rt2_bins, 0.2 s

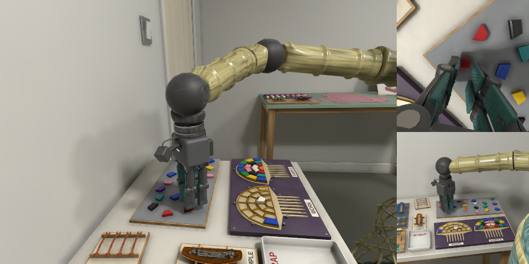R 786 270 41, 0 0 -100, 58 -81 0, 21. Camera 689 743 338, 16 -94 -29, -99 -15 -4

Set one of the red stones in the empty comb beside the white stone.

0 128 128 126 128 128 128 208
